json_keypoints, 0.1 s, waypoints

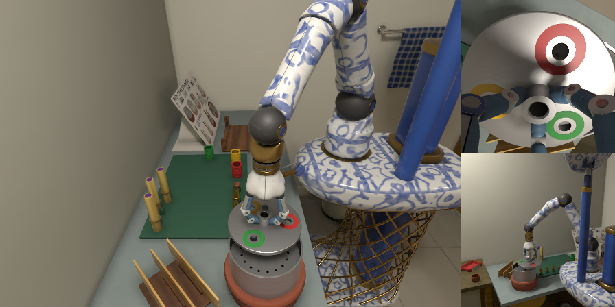R 355 313 205, 0 -1 -100, 10 99 -1, 28, tips 0 -21 146, 19 11 145, -20 12 145. Camera 396 782 692, 6 -84 -54, -100 -4 -5
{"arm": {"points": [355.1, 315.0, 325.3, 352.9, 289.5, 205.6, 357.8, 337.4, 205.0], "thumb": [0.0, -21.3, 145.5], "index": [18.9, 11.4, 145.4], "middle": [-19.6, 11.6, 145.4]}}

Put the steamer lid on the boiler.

{"arm": {"points": [353.5, 353.9, 320.3, 351.7, 336.9, 200.4, 355.7, 369.9, 200.3], "thumb": [0.0, 9.1, 127.1], "index": [-16.8, -10.3, 115.7], "middle": [15.7, -10.9, 117.4]}}
